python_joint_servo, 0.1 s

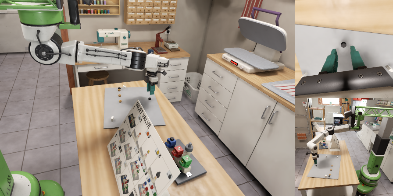R joints 5 80 -108 53 -87 70 40, 876 257 75, 0 -1 -100, 16 -99 1, 36. Torso joints 564. Base. Camera 466 -865 769, 28 80 -53, 95 -29 7
arm.servo_j([0.081, 1.404, -1.889, 0.925, -1.518, 1.223, 0.703])
arm.gripper.move(0.036)
torso.move(0.564)
base.move(0.000, 0.000, 0.000)

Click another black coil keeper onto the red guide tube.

arm.servo_j([0.075, 1.393, -1.891, 0.910, -1.520, 1.216, 0.696])
